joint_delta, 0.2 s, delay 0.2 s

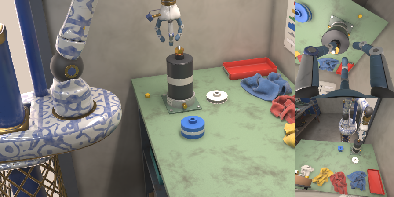R joints -16 20 15 94 -5 66 -50, 471 212 285, 1 1 -100, 15 99 1, 46, tips 0 -31 147, 27 15 147, -27 16 147. Torso joints 587. Base. Camera 115 -1351 926, 14 86 -49, 98 -19 -7

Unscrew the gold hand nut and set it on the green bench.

R515532470471501498556501t500500500i501501500m500499500 B500500500
